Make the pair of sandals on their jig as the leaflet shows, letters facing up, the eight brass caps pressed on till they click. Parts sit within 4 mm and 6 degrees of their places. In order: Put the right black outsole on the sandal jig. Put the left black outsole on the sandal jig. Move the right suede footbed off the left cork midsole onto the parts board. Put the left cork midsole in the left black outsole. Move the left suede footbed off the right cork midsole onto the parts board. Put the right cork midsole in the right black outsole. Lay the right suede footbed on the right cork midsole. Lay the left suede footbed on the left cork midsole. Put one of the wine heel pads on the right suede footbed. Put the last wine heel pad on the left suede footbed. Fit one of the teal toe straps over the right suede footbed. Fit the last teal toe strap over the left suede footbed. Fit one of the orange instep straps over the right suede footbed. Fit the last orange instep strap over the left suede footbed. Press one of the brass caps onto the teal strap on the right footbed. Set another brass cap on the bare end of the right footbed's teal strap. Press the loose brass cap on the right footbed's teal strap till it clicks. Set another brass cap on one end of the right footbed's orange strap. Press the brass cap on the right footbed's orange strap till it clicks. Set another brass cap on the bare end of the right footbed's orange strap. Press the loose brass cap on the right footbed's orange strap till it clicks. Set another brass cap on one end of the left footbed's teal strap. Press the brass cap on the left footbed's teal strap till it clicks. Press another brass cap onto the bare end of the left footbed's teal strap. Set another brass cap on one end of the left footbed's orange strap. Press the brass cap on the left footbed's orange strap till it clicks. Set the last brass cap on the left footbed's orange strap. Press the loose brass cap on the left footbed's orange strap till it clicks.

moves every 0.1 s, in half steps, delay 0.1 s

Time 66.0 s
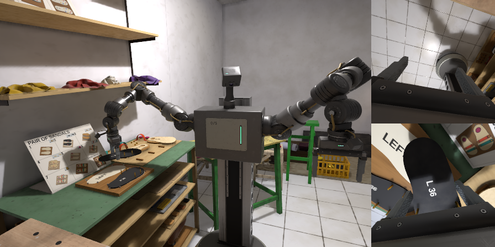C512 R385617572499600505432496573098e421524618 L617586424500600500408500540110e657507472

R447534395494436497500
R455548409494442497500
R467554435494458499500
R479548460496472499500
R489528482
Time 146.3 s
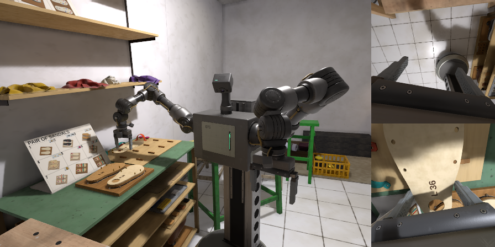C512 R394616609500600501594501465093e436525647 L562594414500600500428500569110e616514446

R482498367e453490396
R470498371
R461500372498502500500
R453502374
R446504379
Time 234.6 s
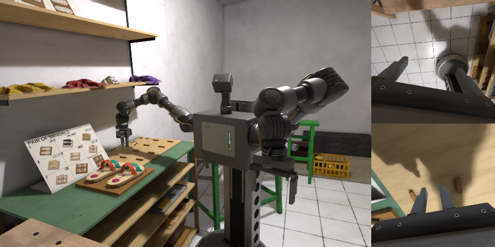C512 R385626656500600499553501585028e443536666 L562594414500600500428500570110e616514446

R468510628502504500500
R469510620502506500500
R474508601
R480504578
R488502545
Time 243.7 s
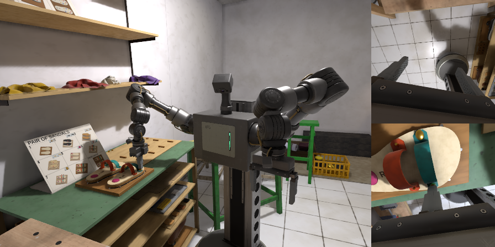C512 R432625552500600500542500591000e424526606 L562594414500600500428500570110e616514446

hold
hold
R500512500
R500518500
R500524500
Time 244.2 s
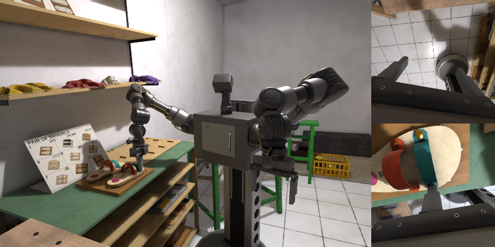C512 R432625552499600500542501591000e423526606 L562594414500600500428500570110e616514446

R500532500
hold
hold
R500530500
hold
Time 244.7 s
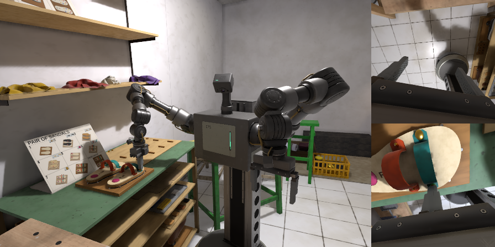C512 R432625552498600500542501591000e423526605 L563594414500600500428500570110e616514446

hold
R500510500
R500486502e502498511
R497460508e509486528
R495438519498500498528
R484446558
R470468594500498500500
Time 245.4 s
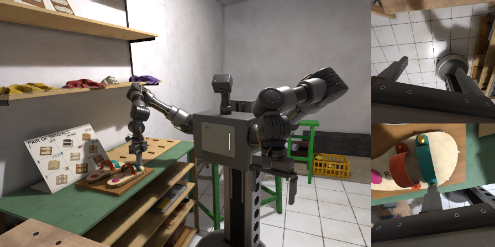C512 R431616556500600500542500591010e426523614 L562594414500600500428500570110e616514446

R459494621
R456508628e516536629
R457514631502498500500e530530621
R459512631502496500500e546514611
R461512629502496500500e558500599
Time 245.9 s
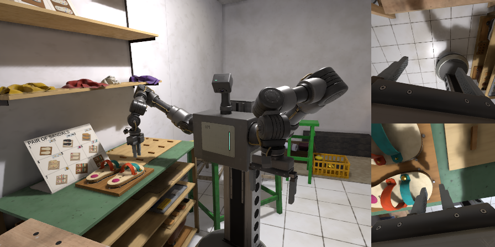C512 R421617584500600500541500591028e432530645 L562594414500600500428500570110e616514446

R459512629e560500589
R459514631502498500500e564496578
R460514635502496502500e563498570
R462514638e560502563
R464512636502498502500
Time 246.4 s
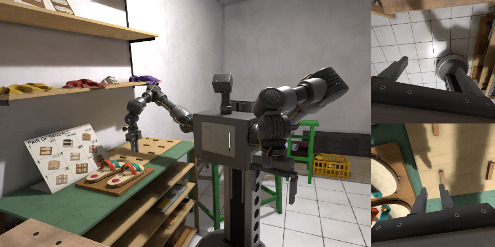C512 R411620615501600499538501593028e447530665 L562594414500600500428500570110e616514446

R465514634502498500500
R464514636
R464514638504498501500
R466512638504496503500
R468512639
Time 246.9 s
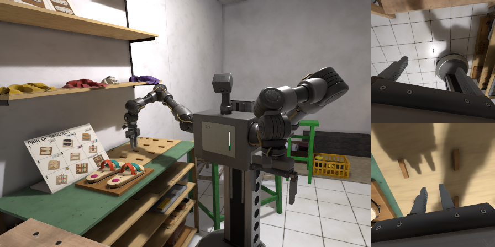C512 R402624651501600499535500594028e455532673 L562594414500600500428500570110e616514446

R470510639502498502500
R470510637502498500500
R471512635
R473512631502498502500
R477510624502498502500
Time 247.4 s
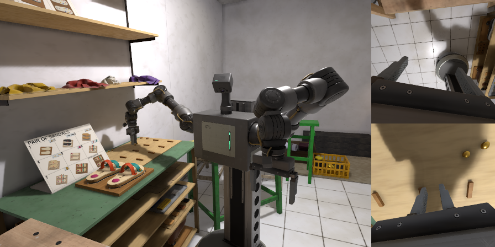C512 R396627680501600499534501594028e454535674 L562594414500600500428500570110e616514446

R480506604
R484504580504498501500
R490502545
hold
hold
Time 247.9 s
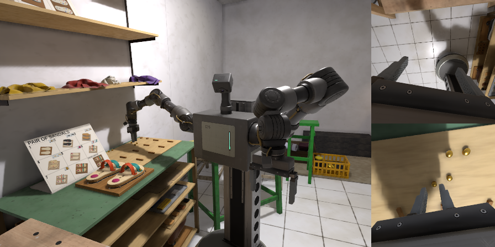C512 R392629699501600500532500595028e448540673 L562594414500600500428500570110e616514446

hold
hold
R500516500
R500532500
R500540500
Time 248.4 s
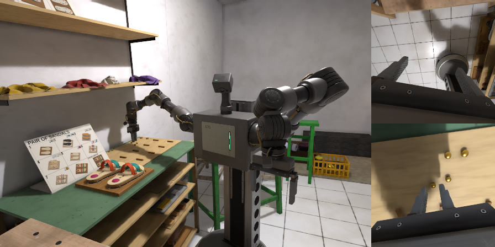C512 R392630699500600500532500595028e448541673 L562594414500600500428500570110e616514446

R500534500
R500522498
hold
R500500500
R500498500500500500472
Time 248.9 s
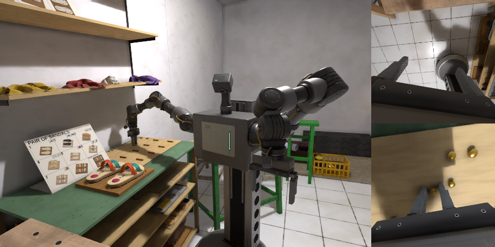C512 R392636699500600500532500595028e448544674 L562594414500600500428500570110e616514446

hold
hold
hold
hold
hold
R502474488
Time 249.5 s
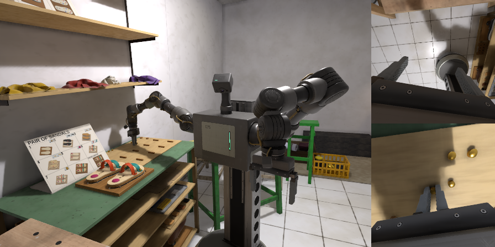C512 R392636699500600500532500595013e447544674 L562594414500600500428500570110e616514446

R505452470
R513446435500502500500
R521460400
R521474378498502500500
R520482372498502500500
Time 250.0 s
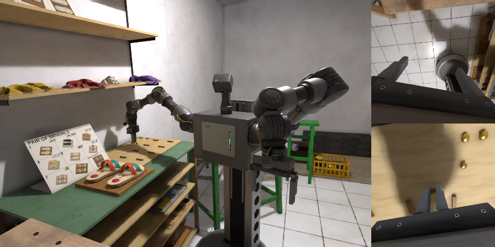C512 R395626678500600501533499594013e454534674 L562594414500600500428500570110e616514446

R521486368498504500500
R521486366
R521484366498504500500
R519484365
R517486367
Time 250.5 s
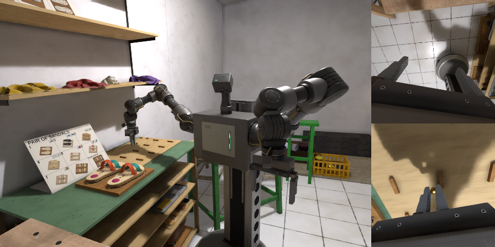C512 R400622649499600500536500593013e454531672 L562594414500600500428500570110e616514446

R513486364498502500500
R513486364498504498500
R511486366498504498500
R509486366498504500500
R507486365498504500500
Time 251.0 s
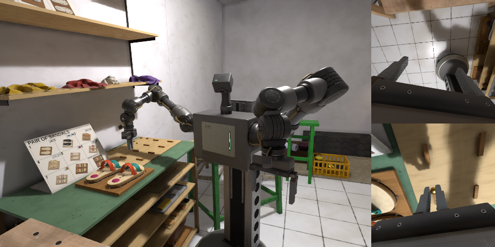C512 R403619617500600501538500593013e442531661 L562594414500600500428500570110e616514446

R505484363
R504486361498502500500
R501486362498504500500
R501484364
R499484364
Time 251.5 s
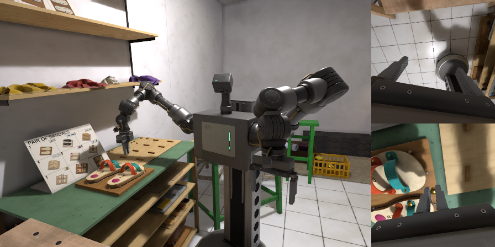C512 R404615584500600501541499591013e432522634 L562594414500600500428500570110e616514446

R497486364498502500500
R496496369498504500500e474502392
R496508382e465528409
R496530418e466538437
R497542457e474534461
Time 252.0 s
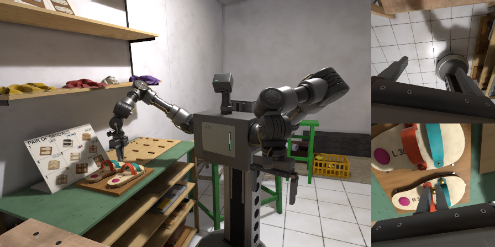C512 R404617554500600501542499591013e426523609 L562594414500600500428500570110e616514446

R498534486e484522485
Re494508497
R500502500
hold
hold
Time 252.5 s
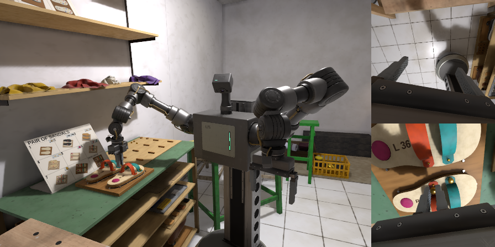C512 R404620553500600500542500591013e424525607 L562594414500600500428500570110e616514446

R500508500
R500516500
R500522500
R500522500
R500520502
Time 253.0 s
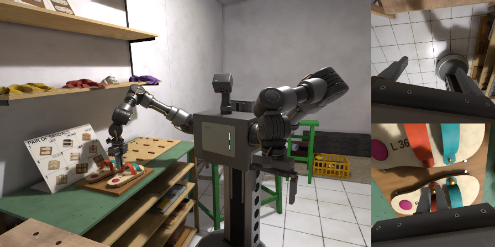C512 R404624552500600500542500591013e423527606 L562594414500600500428500570110e616514446

R502518502
R502516500
R500514500
hold
R500504500
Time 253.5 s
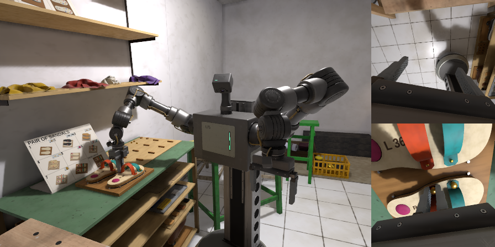C512 R404627553500600500542500591013e421529606 L562594414500600500428500570110e616514446

hold
hold
R500502500
R500500500500500500513
hold
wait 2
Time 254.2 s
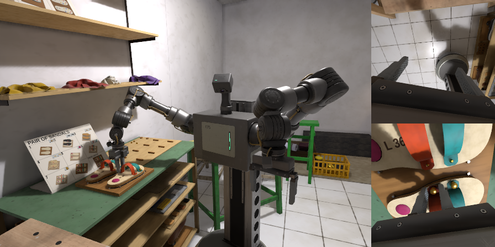C512 R404627553500600500542500591026e421529606 L562594414500600500428500570110e616514446

R500496500
R498488502
R496478501
R498480502500502500500
R500488500
R500496500
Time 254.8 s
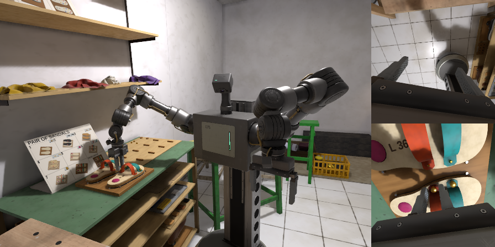C512 R403624553500600500543500590026e423527607 L562594414500600500428500570110e616514446

hold
hold
R500500500500500500474
hold
hold
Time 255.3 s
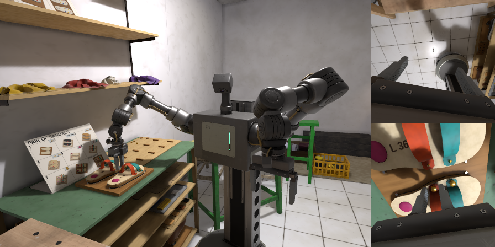C512 R403624553500600500543500590006e423527607 L562594414500600500428500570110e616514446

hold
hold
R502506500
R502512500
R500512500
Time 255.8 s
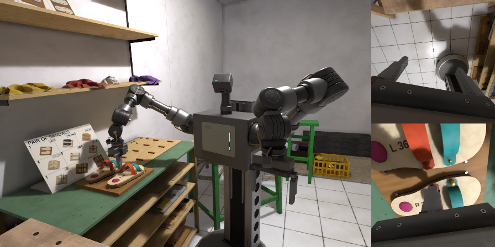C512 R403624553500600500543500590000e422528606 L562594414500600500428500570110e616514446

hold
hold
hold
R500510500
R500516500
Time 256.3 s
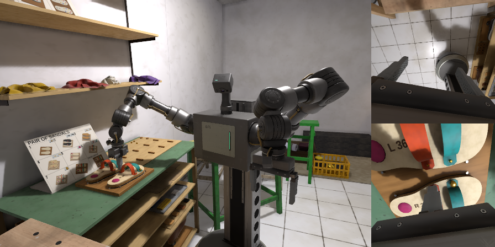C512 R403625553500600500543500590000e422528606 L562594414500600500428500570110e616514446

R500524502
R500530500
R500530500
hold
hold
R500508502
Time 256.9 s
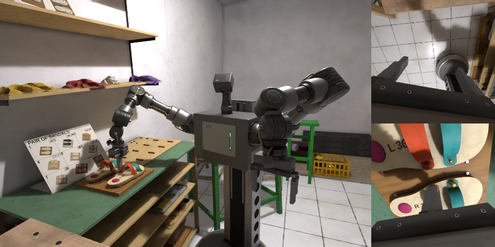C512 R403625553499600500543501590000e422528606 L563594414500600500428500570110e616514445

R500486502
R499460506
R502436514500500500528
R506438550500498500500
R508456585
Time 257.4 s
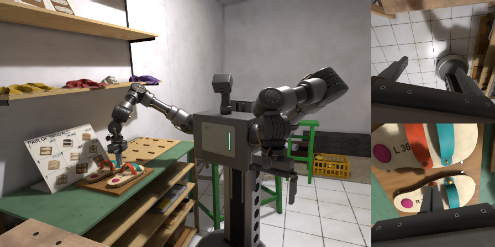C512 R404615559500600500542500591023e426523611 L562594414500600500428500570110e616514446

R505484614e512510616
R505504627500498500500
R504514631500496500500
R506516629e531528615
R506514629502498500500e545514603
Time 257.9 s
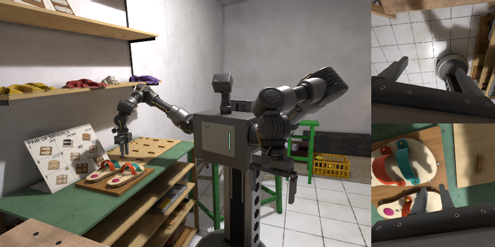C512 R405616586500600499541501591028e430528641 L562594414500600500428500570110e616514446

R504514631502498500500e555500591
R500514632502496500500e558502587
R499514636e558512585
R497516633502498498500e561502569
R495514633502498500500e564490554
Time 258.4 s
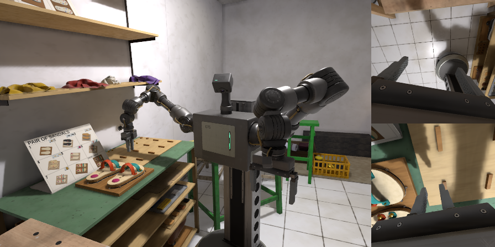C512 R405619618500600499538501592028e444531663 L562594414500600500428500570110e616514446

R493512635502498500500e561486545
R493512635
R491514634502498500500
R487514634
R485514633502496500500
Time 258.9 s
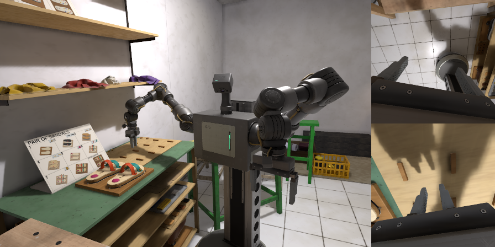C512 R403623650501600499537501593028e456529672 L562594414500600500428500570110e616514446

R483512633
R483512631
R481512633502498502500
R481514631
R480514630502496500500
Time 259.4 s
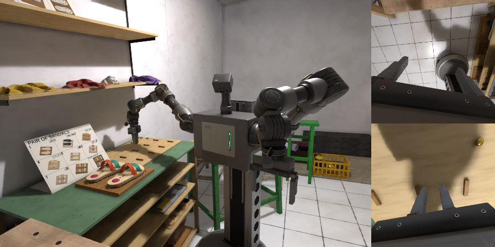C512 R399626682500600499534501594028e457532675 L562594414500600500428500570110e616514446

R481514625
R482512615
R486508595502498500500
R488506571
R493502541
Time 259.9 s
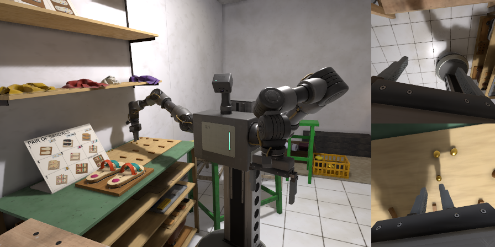C512 R395629708501600499532500595028e448540673 L562594414500600500428500570110e616514446

hold
hold
hold
hold
R498518498
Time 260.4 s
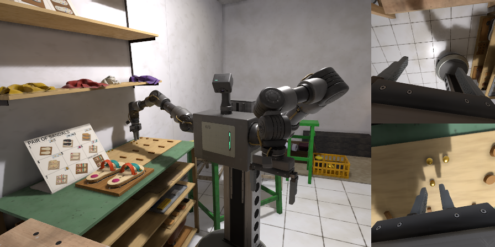C512 R394629709500600500532500595028e448541673 L562594414500600500428500570110e616514446

R498534498
R500540498
R500534500
R500520500500500502500
hold
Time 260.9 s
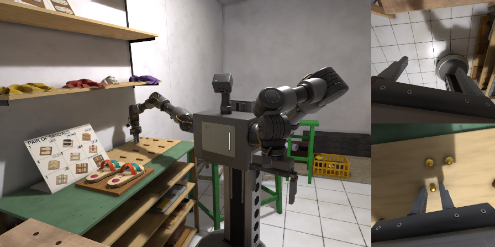C512 R394637709500600500532500595028e447546675 L562594414500600500428500570110e616514446

hold
R500500500500500500472
hold
hold
hold
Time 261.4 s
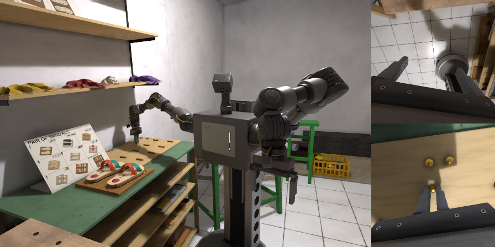C512 R394637709500600500532500595013e447546675 L562594414500600500428500570110e616514446

hold
hold
R502474486
R505452468
R513446435
R521460402500502500500
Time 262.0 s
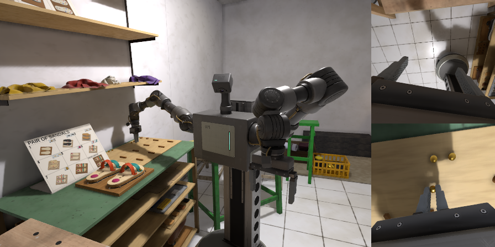C512 R396629700500600500532500595013e451539674 L562594414500600500428500570110e616514446

R525472380
R524480372
R523484368498502500500
R525484368498504498500
R525484368
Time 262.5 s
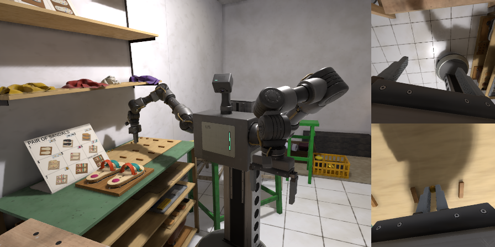C512 R401624672499600501534500594013e460529675 L562594414500600500428500570110e616514446

R525484368498504500500
R525484366
R525484368
R525484366498502498500
R525486368498504498500
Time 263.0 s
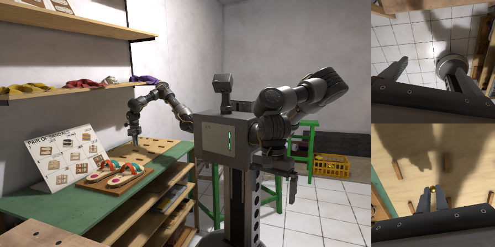C512 R407620640499600501536500593013e457527671 L562594414500600500428500570110e616514446

R525486366
R525486368
R525486366498502500500
R525484366498504500500
R523484366498504498500
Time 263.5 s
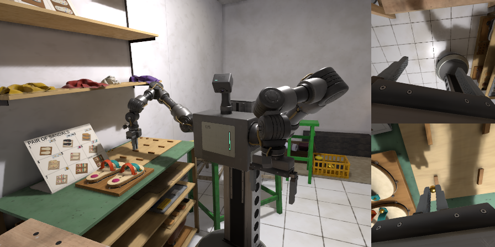C512 R414616608499600501538500592013e444524657 L562594414500600500428500570110e616514446

R523484364498504498500
R525486366
R525484364
R525484366498502498500e473476388
R525484366498504498500e463498394
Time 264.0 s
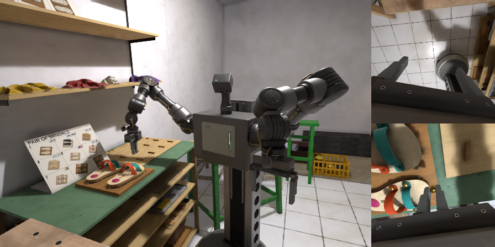C512 R420612576499600501540499592013e436515629 L562594414500600500428500570110e616514446

R525488366e458516399
R523494368496504499500e457530399
R521512380e454544401
R518530398e457550407
R511550435e463554435
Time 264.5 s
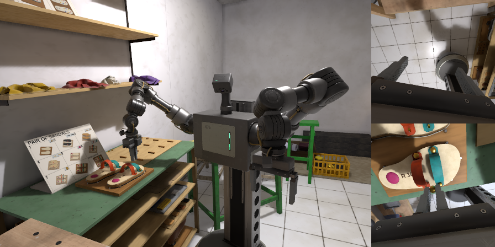C512 R426613546500600501542500591013e426522605 L562594414500600500428500570110e616514446

R505556470e472546463
R501538494e484528487
R500516502
hold
hold
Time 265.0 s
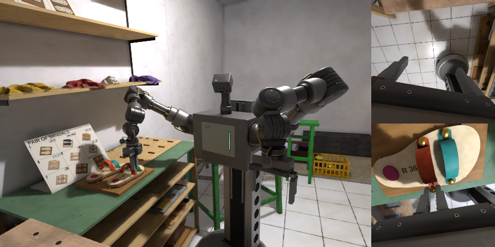C512 R426621542500600500542500591013e422528600 L562594414500600500428500570110e616514446

hold
R500508500
R500516500
R500520500
R500520500
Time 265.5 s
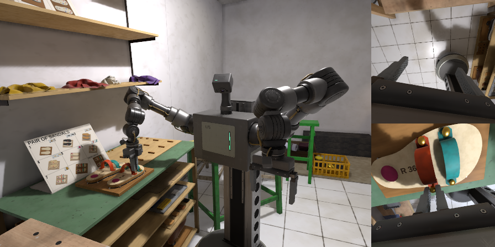C512 R426624542500600500542500591013e422529599 L562594414500600500428500570110e616514446

R500520500
R500518502500502500500
R500516500
R500514500
R500510500
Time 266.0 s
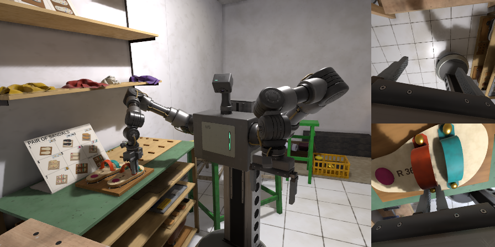C512 R426628542500600500543500590013e420531598 L562594414500600500428500570110e616514446

hold
hold
hold
R500502500500500500513
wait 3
R500498500
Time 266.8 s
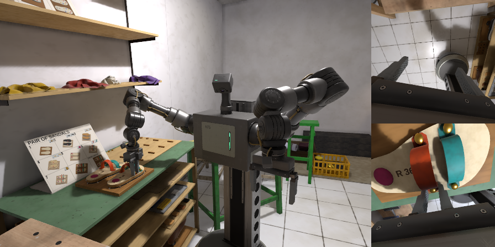C512 R426628542500600500543500590026e420531598 L562594414500600500428500570110e616514446

R500486500
R502476498
R502478498
R502488500
R500496500
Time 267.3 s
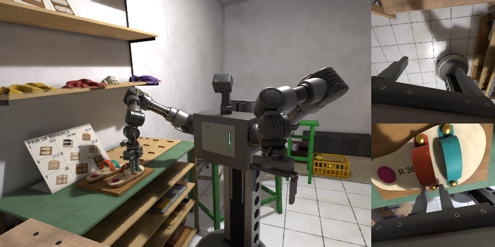C512 R427624542500600500543500590026e422529599 L562594414500600500428500570110e616514446

hold
R500500500500500500474
hold
hold
hold
hold
